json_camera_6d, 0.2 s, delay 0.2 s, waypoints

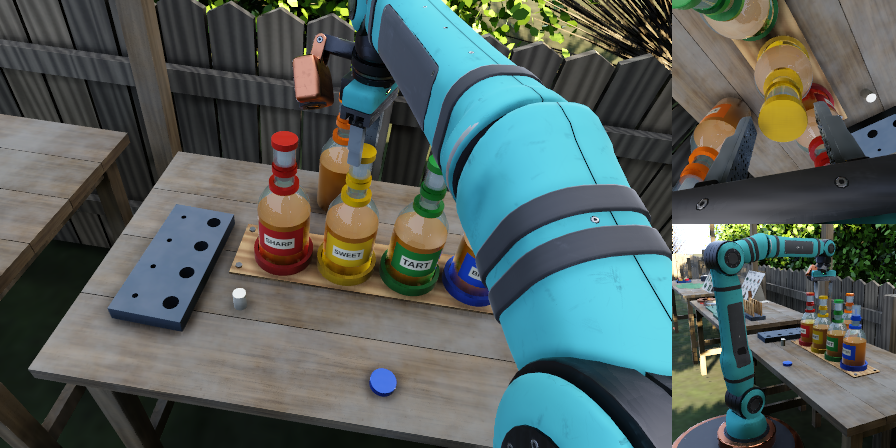R 44 -123 710, -9 72 69, -45 59 -67, 56. Camera 691, 9 -72 -69
{"arm": {"position": [0.044, -0.123, 0.710], "rotation": [0.887, 0.373, -0.273, -0.454, 0.590, -0.668], "gripper": 0.056}}

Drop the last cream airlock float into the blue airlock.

{"arm": {"position": [0.009, -0.127, 0.678], "rotation": [0.883, 0.378, -0.278, -0.461, 0.585, -0.667], "gripper": 0.056}}
